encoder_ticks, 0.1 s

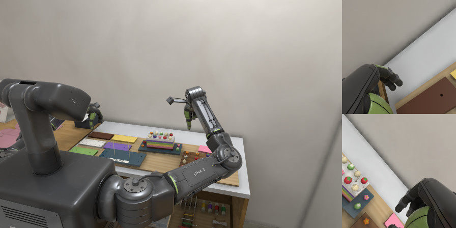R joints 85 45 -56 85 67 -84 17, 602 -258 1062, 4 -4 -100, 96 27 3, 12, tips 15 27 124, 15 66 125, 6 44 74, -10 40 66, -22 39 59. L joints 72 34 -44 58 50 -73 12, 686 323 944, 0 0 -100, -100 1 0, 69, tips 15 -5 124, 24 -88 125, 6 -89 125, -10 -40 66, -21 -39 60. Torso joints 367. Base. Camera -303 -392 1536, 88 22 -42, 24 -97 1
3009,2555,1416,3011,2810,1091,2242,12,15,27,124,15,66,125,6,44,74,-10,40,66,-22,39,59,2865,2432,1542,2713,2611,1212,2181,69,15,-5,124,24,-88,125,6,-89,125,-10,-40,66,-21,-39,60,367,0,0,2048

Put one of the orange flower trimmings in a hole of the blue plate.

2931,2526,1461,2992,2768,1114,2222,13,15,27,124,15,66,125,6,44,74,-10,40,66,-21,39,59,2865,2432,1542,2713,2612,1211,2181,69,15,-4,124,24,-89,125,6,-89,125,-10,-41,66,-21,-39,60,366,0,0,2048
